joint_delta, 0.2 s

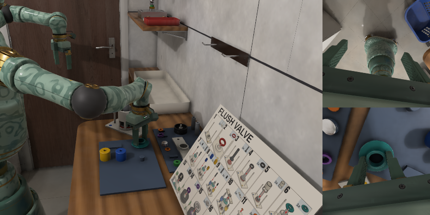R joints 67 79 -72 103 110 -95 -43, 419 -454 33, 0 0 -100, -100 -9 0, 39. L joints 122 38 -106 108 -104 100 -145, 456 161 201, 0 0 -100, 0 -100 0, 110. Torso joints 317. Base. Camera -232 -1150 594, 68 61 -40, 68 -73 3

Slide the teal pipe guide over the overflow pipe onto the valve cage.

R522507512511531459519494 B500500500
